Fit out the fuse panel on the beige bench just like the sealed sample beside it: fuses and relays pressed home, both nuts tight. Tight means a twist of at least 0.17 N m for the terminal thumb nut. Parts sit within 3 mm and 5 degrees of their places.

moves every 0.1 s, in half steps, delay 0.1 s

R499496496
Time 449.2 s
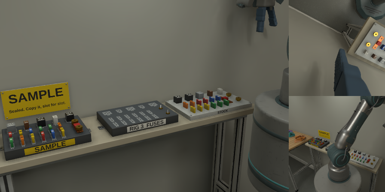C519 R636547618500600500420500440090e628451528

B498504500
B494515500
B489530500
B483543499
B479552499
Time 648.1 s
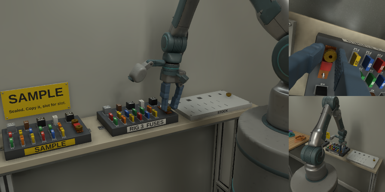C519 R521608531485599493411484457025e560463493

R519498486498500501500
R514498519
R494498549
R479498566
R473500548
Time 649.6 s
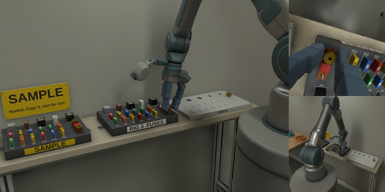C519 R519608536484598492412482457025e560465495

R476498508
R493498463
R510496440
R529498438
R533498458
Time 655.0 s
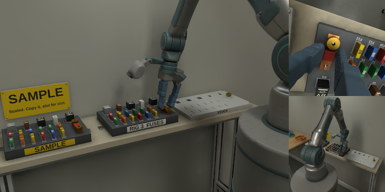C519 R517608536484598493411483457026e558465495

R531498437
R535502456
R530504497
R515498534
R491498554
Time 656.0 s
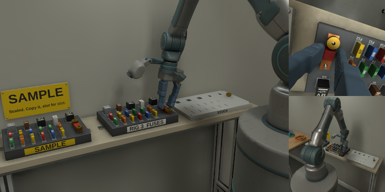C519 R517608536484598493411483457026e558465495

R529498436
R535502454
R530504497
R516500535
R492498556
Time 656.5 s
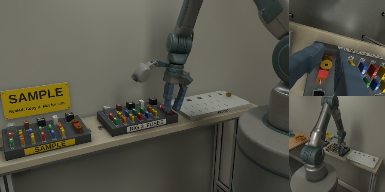C519 R524608528484599493412483457025e561462493

R475498566
R469498548
R471498514
R490496463
R509494441
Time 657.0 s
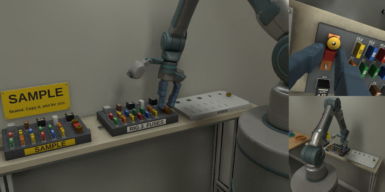C519 R517608536484599493411483457027e558465495

R527498445
R530504467
R521504492
hold
hold
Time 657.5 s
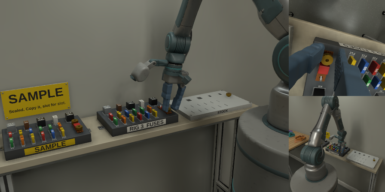C519 R522608529484599493411483457025e560462492

hold
hold
hold
R500498500502490499505
R501498502502480496500
R500498503502474496500
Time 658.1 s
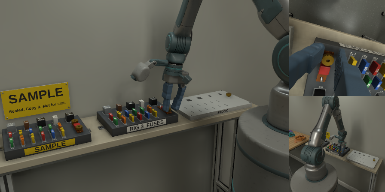C519 R522608529485599493413484453030e559462493

R500500503502472496500
R500500503502472496500
R501500502502476496500
R501504502502484499500
R503510500502494499500
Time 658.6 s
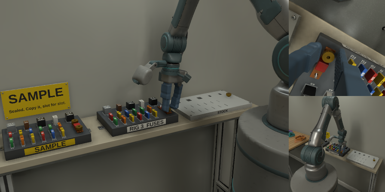C519 R522608530490599492426487434030e558464493

R504510502
R504506502
hold
hold
R503498498500500500470
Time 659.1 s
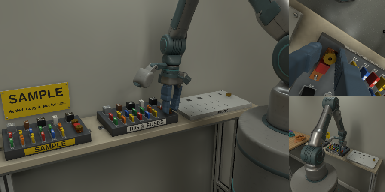C519 R522610531491599492426488433030e557465494

hold
hold
hold
R502498499
hold
R502498499500502500500
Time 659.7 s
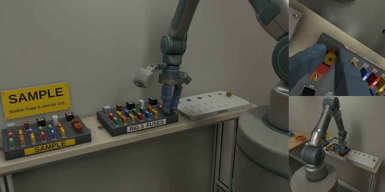C519 R522610531491599492426488433022e557465494

R500498500500516500500
R498498501500532500500
R498498501500542500500
R498498501500544500500
R497498502500542500500
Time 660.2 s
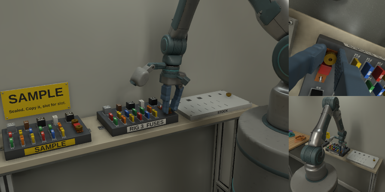C519 R522610531489599495412488454021e557465494

R497498502500542500500
R497498502501540502500
R497498502501542502500
R497498502500542503500
R497498502498540501500
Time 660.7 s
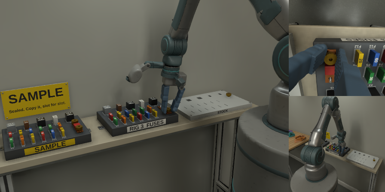C519 R521610532488599499401488491020e557464493

R498498501500528500500
hold
hold
hold
R500498497501500502510
hold
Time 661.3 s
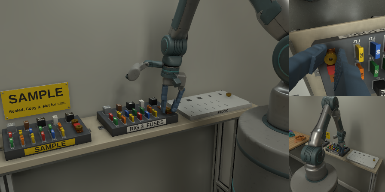C519 R521610532488599500401488499020e557464493

hold
hold
hold
hold
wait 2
R499466498
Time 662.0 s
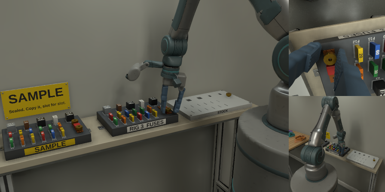C519 R521610532488599500401488499031e557464493

R500438500
R517444512500496500500
R539476529499492498500
R560498547499488498500
R575500557499486498500
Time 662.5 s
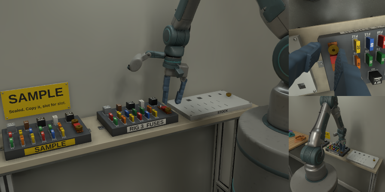C519 R525602536488599500401488496031e564459491

R584498559500486497500
R584498559500488497500
R583498561500488497500
R583498561500488497500
R581498559502488496500
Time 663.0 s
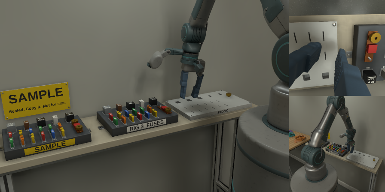C519 R545602552489599498402489484031e575462500

R581498559502488496500
R581498559502488496500
R583498561500488497500
R581498559500488497500
R581498559500488497500
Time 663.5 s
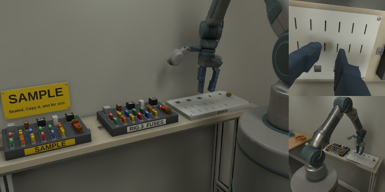C519 R566602568491600497404491473031e586467508

R581496559502488496500
R581500559502488496500
R579518559503486498500
R576538555502486499500
R562544543500488497500
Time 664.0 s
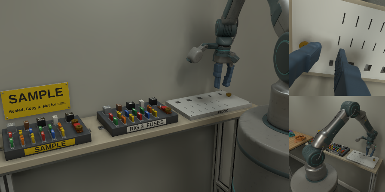C519 R588606585493600497408492461031e596476517

R543536531502490496500
R520518513
R506506501502496499500
R500496497
hold
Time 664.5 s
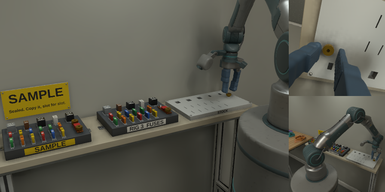C519 R594611590494600497410494456031e598482521

hold
hold
hold
R496498495
hold
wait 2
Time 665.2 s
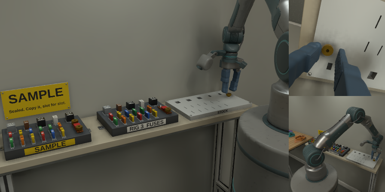C519 R593611590494600497410494456031e598482521

R505498496
R509500498
R506502498
R503504498
R500514497
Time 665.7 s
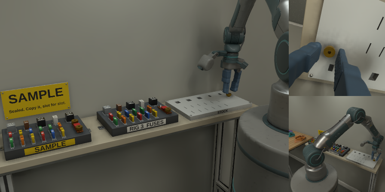C519 R595612590494600497410494456031e599482521

R503524498
R504522499
R504510502
R503500500
hold
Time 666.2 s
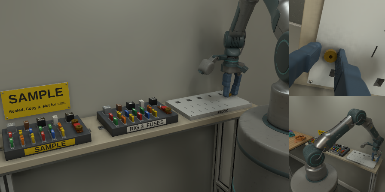C519 R596616590494600497410494456031e599485523

hold
R499498496502502499469
hold
R498498497500500500500
R499498498
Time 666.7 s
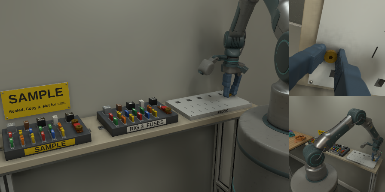C519 R596616590495600497410494457021e599485523

hold
hold
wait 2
R494452495
R483412488
R451408471
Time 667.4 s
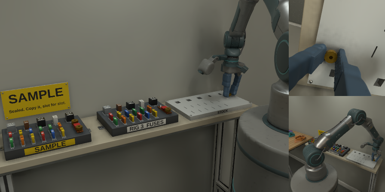C519 R595611590494600497410494457021e599480520

R419448451
R397480445
R393492443
R396496441
R395496439
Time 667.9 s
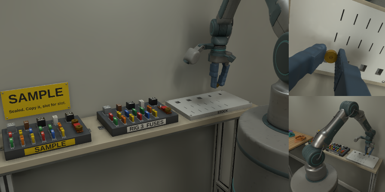C519 R573602578495600497410495457021e586470511

R395496439
R393496440
R393496440
R393498440
R395498439
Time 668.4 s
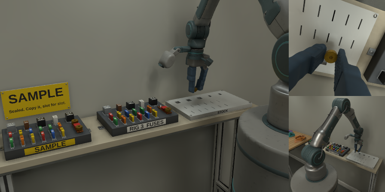C519 R547602563495600497410495457021e571466504

R394498442
R394502442
R398510444
R417520452
R441526464
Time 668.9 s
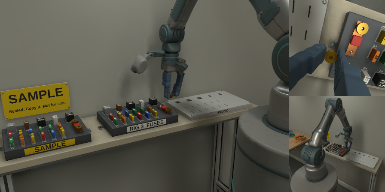C519 R520603549495600497410495457021e557468497

R468520481
hold
hold
hold
hold
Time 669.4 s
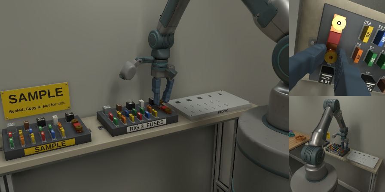C519 R515607545495600497410494457021e554469497

hold
R503498500
hold
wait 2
R502500496
R504504495
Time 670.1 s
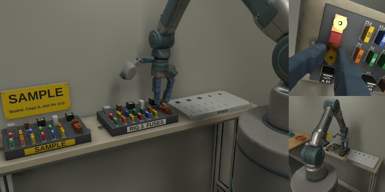C519 R515607545495600497410494457021e554469497

R502510496
R502516499
hold
R502504499
hold
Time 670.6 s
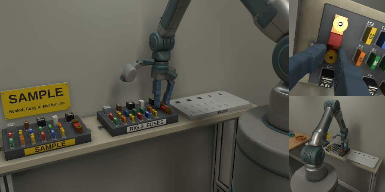C519 R515609545495600497410494457021e554471498

hold
R502502499
R502500499500500500510
R502500499500500500503
hold
hold
R503498498
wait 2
R500490497496500511500
